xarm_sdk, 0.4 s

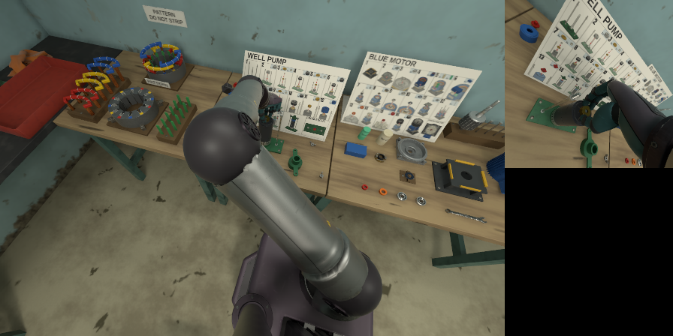R 551 282 172, -3 -12 -99, 98 -18 -1, 16, tips 16 31 124, 24 62 125, 6 62 125, -10 42 56, -22 42 51. Base. Head 17 61. Camera 4 175 777, 46 14 -88, 29 -96 0
arm.set_servo_cartesian([551.1, 282.2, 172.0, -179.4, 7.3, 79.9])
arm.set_gripper_position(140)
arm.move_thumb(15.8, 31.2, 124.0)
arm.move_index(23.8, 62.1, 125.1)
arm.move_middle(6.5, 62.1, 124.8)
arm.move_ring(-10.4, 42.4, 55.8)
arm.move_little(-22.0, 41.8, 50.6)
base.move(0.0, 0.0, 0.0)
head.move(16.6, 61.1)

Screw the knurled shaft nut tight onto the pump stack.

arm.set_servo_cartesian([552.9, 281.7, 172.4, -179.8, 7.9, 21.7])
arm.set_gripper_position(9)
arm.move_thumb(16.2, 46.8, 119.5)
arm.move_index(22.4, 54.6, 122.9)
arm.move_middle(6.1, 54.8, 121.9)
arm.move_ring(-10.6, 42.6, 55.7)
arm.move_little(-21.6, 41.8, 50.5)
